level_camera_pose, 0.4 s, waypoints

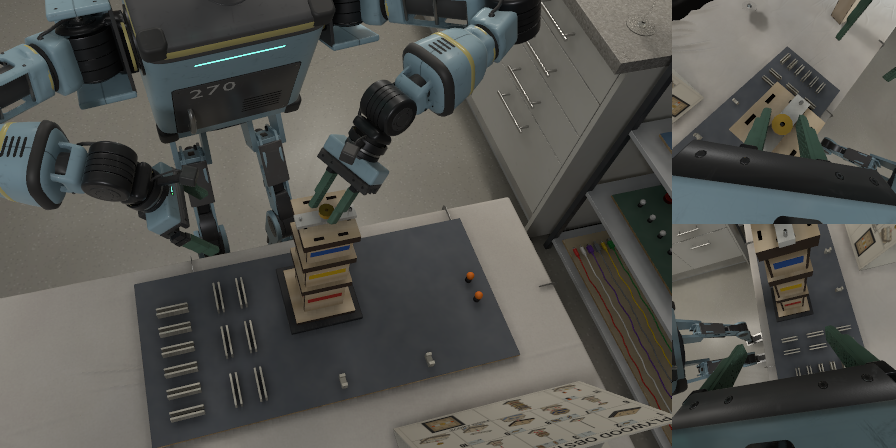R -168 905 569, 55 82 14, 26 -1 -96, 110. L 40 888 590, -45 77 -46, -72 0 70, 36. Base. Camera 1250, 6 84 53, 100 -7 0
R458726392555582514526499404110 L510722398455577454428500570036 B500500500

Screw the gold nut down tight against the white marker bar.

L510723398482597482428499570036
